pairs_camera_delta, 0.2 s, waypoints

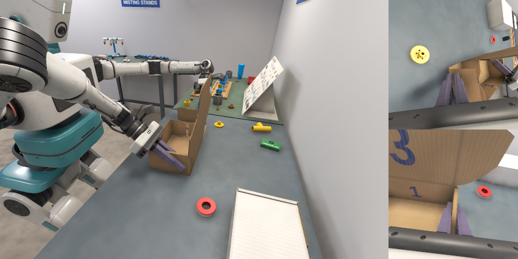R -42 119 607, 75 64 17, -23 49 -84, 9. L 38 -59 863, -10 98 -20, -22 -21 -95, 8. Base. Camera 1255, 3 -86 -52

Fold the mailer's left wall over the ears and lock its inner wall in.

R: position x=+0 y=+0 z=+2 rotation rx=+0.2 ry=-0.1 rz=-0.1 grip=-2 | L: position x=-1 y=-1 z=-21 rotation rx=-7.4 ry=+1.5 rz=-1.0 grip=+38 | base forward=+0 left=+0 turn_left=+0.0
